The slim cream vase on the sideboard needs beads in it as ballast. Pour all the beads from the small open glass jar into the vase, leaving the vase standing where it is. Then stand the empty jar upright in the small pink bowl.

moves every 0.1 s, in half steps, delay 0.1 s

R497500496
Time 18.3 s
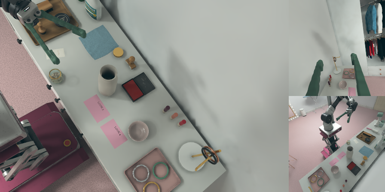C568 R475656337581508442441505419096e333635357

Re537492518
Re544474507
Re549464500
Re552462498
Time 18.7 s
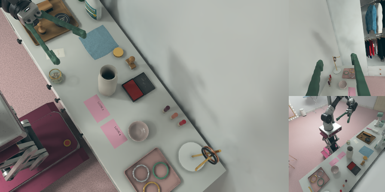C568 R475656336581508442441504419096e334631355

Re554462496
R490510504502500502500e555466500
R483532509503498506500e544482511
R474556516503496508500e530504526
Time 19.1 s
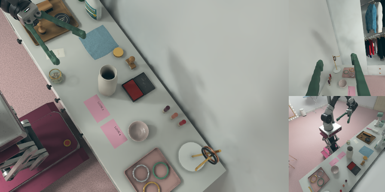C568 R474659337581509442441505419096e339622348

R465578524506496511500e524518535
R462588526508498513500
R460592527508496515500
R460594527508496515500
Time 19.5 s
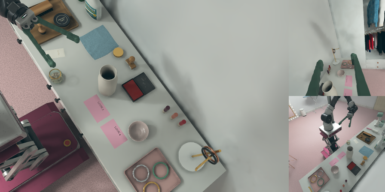C568 R467676343581518445443503418096e338623349

R460594527508496515500
R462594526509496517500
R464592526509496517500e528528546
R462592526509498517500e526532549
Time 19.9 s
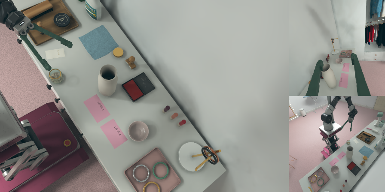C568 R460697349581530449446502416096e337626352

R460594529509496517500
R462594528509496517500
R462592526509496517500
R462592528508496515500
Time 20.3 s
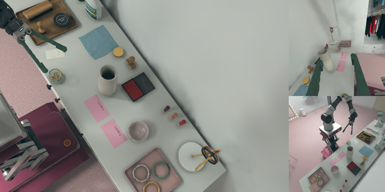C568 R452719356578541453448501415096e337632357

R460594529508496515500
R460596529509496517500e530542548
R462594528509496517500
R462592526509496517500
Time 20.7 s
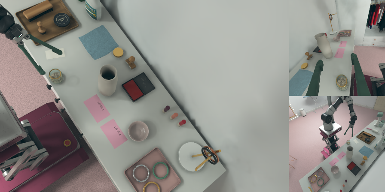C568 R444740362574552458451500413096e337639363

R464590526508496515500
R467578523508498513500
R474556516506498511500
R483532509505498507500
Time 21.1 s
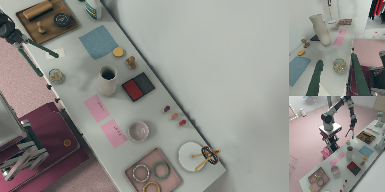C568 R437758368570561462452500412096e339647369

R494512503
hold
R498498498500500502500
hold
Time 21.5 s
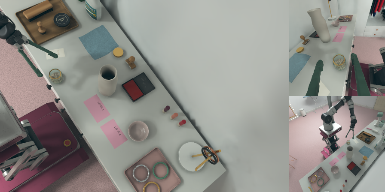C568 R436761369569563464453500412096e339649370

hold
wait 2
R495498497
hold
R496498499
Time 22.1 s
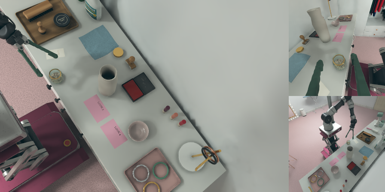C568 R436761369568563464453500412096e340648370

hold
R498498498
R499502496
R507520491
R516542485
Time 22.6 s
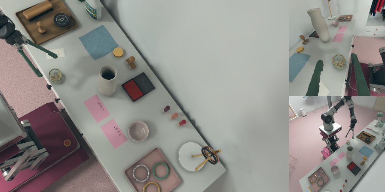C568 R435761368568563464453500412096e340648370

R522554482
R522554482
R516542485500498500500
R511528490
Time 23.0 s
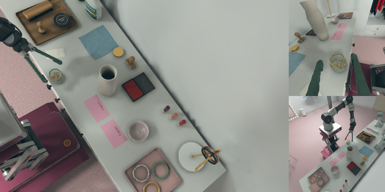C568 R440772365569563463453500412096e341659376

R505514495
R503508495
hold
hold
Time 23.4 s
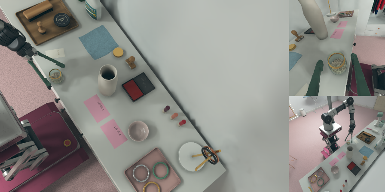C568 R442777364569563464453500411096e342664378

R498498500500500500460
R498498500500500500460
R498498498500500500460
R496498499500500500460
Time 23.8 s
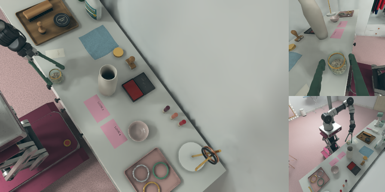C568 R442777364569563464453500411069e342664378

R498498498500500500490
R498498498500500500490
R498498498500500500490
hold
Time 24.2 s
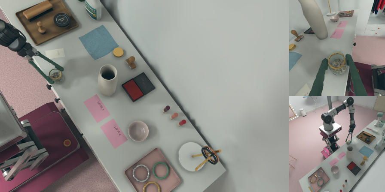C568 R442777364569563464453500411062e343664378

hold
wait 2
R497478496e521496507
R499456496e522474501
R507432493500500498500e532450495
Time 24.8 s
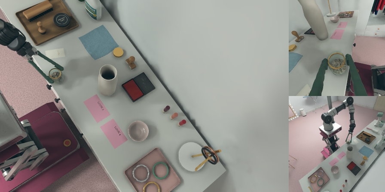C568 R442774364569563464454499411062e342663377

R517414489494498499500e539436490
R526404486486492500500
R536406482478486501500
R547408478474484502500
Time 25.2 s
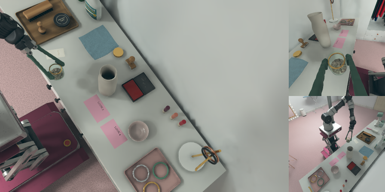C568 R447755362570561463457493410062e344648372

R555414475472484502500
R560424470472484502500
R566428469474484502500
R572432466474484502500e561490515
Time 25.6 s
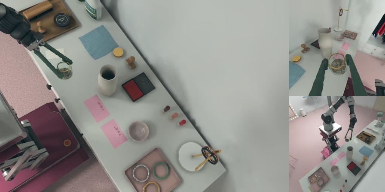C568 R460738356573555459469473409062e351635367

R576438466472484502500
R578446466472486502500
R581452463470486503500
R585458462472486504500
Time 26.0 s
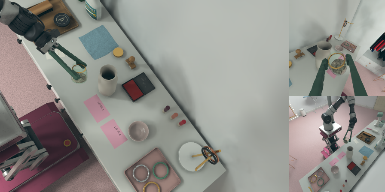C568 R478725349576549456480454414062e360631367

R587462460472486504500
R583470463474488504500
R577478464474490504500
R562486472480492503500e571540529
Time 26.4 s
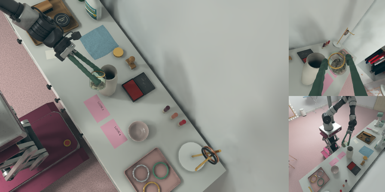C568 R497718340578543454490436424062e373632370

R545490479488494502500e558536523
R519494489e545524515
Re536514509
hold
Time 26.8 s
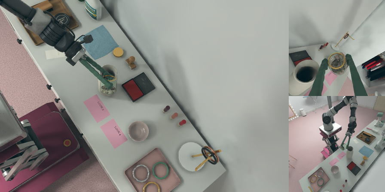C568 R505716337578540453493430429062e380636373

R498500498
hold
hold
hold
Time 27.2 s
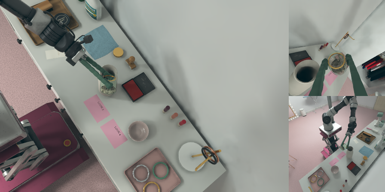C568 R506716337579540453493430429062e379637373

R496498499490496502500
R498498498481490505500
R498498500475486510500
R500498502472486513500
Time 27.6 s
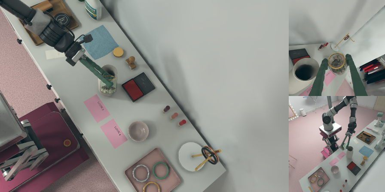C568 R506716337580538453499424436062e379638374

R501498504469486511500
R501500506469484511500
R501502508468484513500
R501502508470484513500
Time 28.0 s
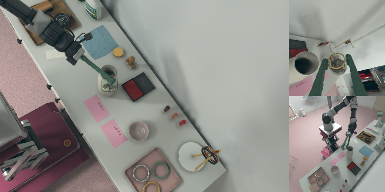C568 R506717339581535453513411456062e380638374

R501500508469484511500
R500502510469484509500
R500502512467486509500
R502502512467486509500
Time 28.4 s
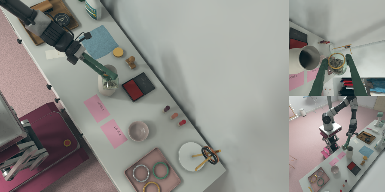C568 R507717342584531455525405480062e381640375

R502502510469488509500
R499502508467488509500
R497502509465490508500
R499502506464492506500
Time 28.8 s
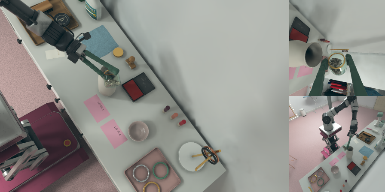C568 R507718345586526455532406507062e382642376

R499502504466492505500
R499500504466492503500
R497498505468494501500
R497498507470496501500
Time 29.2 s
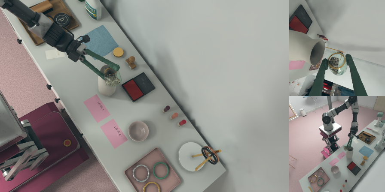C568 R508719346587517454534412533062e382647379

R497498507472496500500
R496498503473498498500
R496498503477498497500
R497498505479498497500
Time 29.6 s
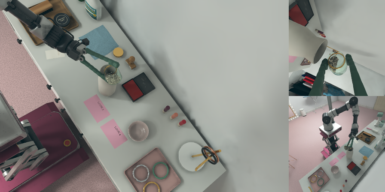C568 R507719348588507453533421552062e382653382

R497498505479498495500
R495498505479500493500e517560520
R495496507478500491500
R493494507480500491500
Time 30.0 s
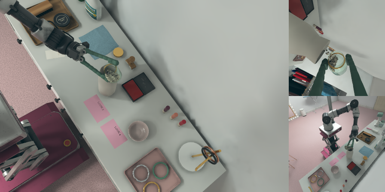C568 R507719350589496454531429564062e381661385

R493496507480502491500
R495496507481502493500
R495496509479502493500
R493494507479502493500
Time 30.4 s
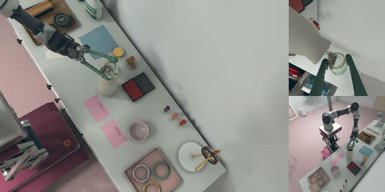C568 R506719352587484454528438574062e380670387

R493494507479502493500
R495494507481502493500
R495496507481504493500
R497494505481504493500
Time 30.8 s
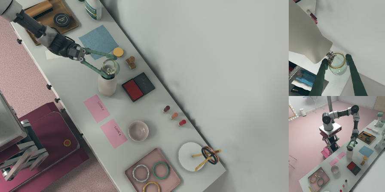C568 R505718354585473456526449582062e381677388

R497492505479506493500
R497492505479506493500
R496494503483504495500
R496494503487504496500
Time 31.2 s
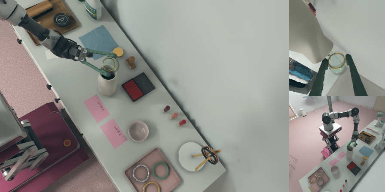C568 R505717355582462457528461588061e382684389

R496494501491502497500
hold
hold
hold
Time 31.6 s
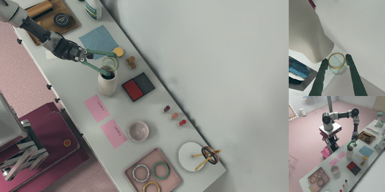C568 R505717356581459458529465589061e383687389

hold
hold
R502494490514494500500
R509490480526488498500
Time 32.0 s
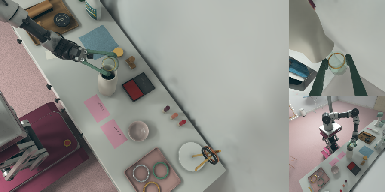C568 R505717355581459458528464589061e383687389

R516488473538484498500
R519488467546482499500e514478498
R521488464552482498500
R520490462554482498500
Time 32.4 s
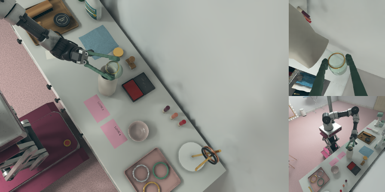C568 R509715350586471458517438577061e382681389

R524490460556484497500
R524492458556486497500
R524494458556488497500
R525496456556490497500
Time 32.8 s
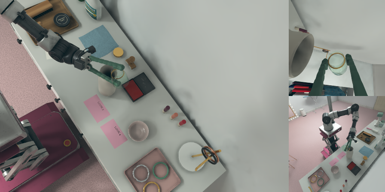C568 R515713341590486459507412546061e383673388

R527498453559492499500
R527500453559494499500
R527502453559498499500
R527506453559500501500
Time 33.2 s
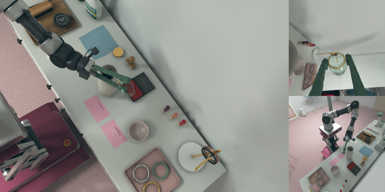C568 R521713332592503462505400505061e390662384

R527510453557500501500
R527512453559502501500
R525516456559504501500
R525520456559508503500
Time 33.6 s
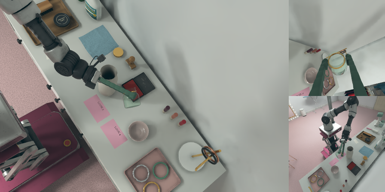C568 R528716323592519466505408461061e407642372

R525524456557510503500e583464434
R525528456557512503500
R522534458556514505500
R520538462554514508500
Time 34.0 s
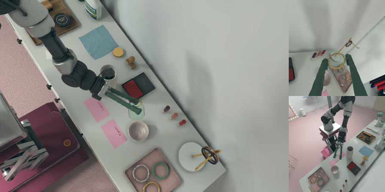C568 R534722313589534470501433426061e424628354

R520544462554518508500
R519548465554520508500
R517554467554522508500
R515562467552524508500
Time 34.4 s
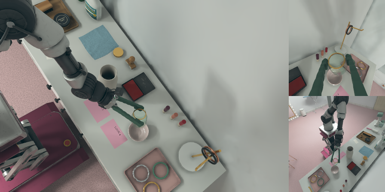C568 R539732306583550475491467406061e437623336

R513578470546524509500
R512592474540522508500e580562465
R509594480525514504500e574576484
R504586485512506502500e565582500
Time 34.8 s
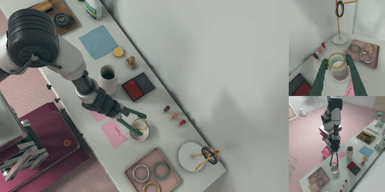C568 R543751300576562479475498403061e451627321

R498566490
R497546494
R497524496
R497504496
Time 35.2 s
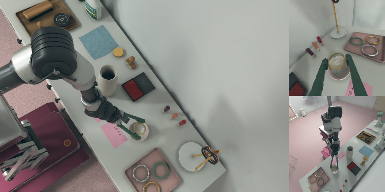C568 R543764299575563480474501403061e461639319

hold
hold
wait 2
R497498494
hold
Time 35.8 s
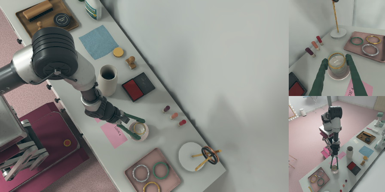C568 R543764299575563480474500403061e462639319

hold
hold
R502512498
R506526497
R506530497
